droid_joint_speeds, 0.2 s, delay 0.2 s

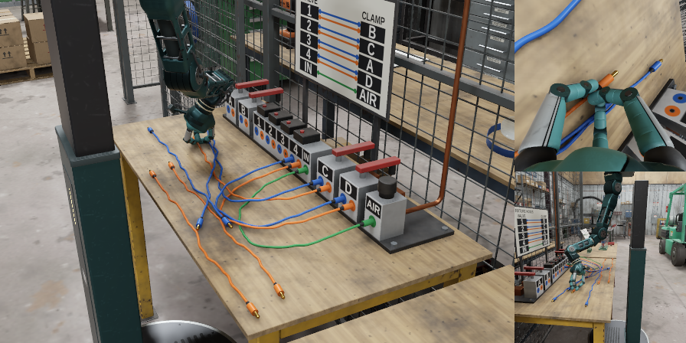R joints -47 14 61 32 -90 8, 276 367 838, 5 55 -83, 90 33 27, 8, tips 0 -13 151, -10 -6 133, -12 7 152. Torso joints 837. Base. Camera -299 -1374 1605, 37 82 -44, 91 -42 -2

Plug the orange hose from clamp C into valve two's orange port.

[0.00, 0.00, 0.00, 0.00, 0.00, 0.00, 0.99, 0.000, 0.036, -0.027, 0.000, 0.000, 0.000, 0.022, -0.014, -0.027, 0.000, 0.000, 0.000, 0.00]
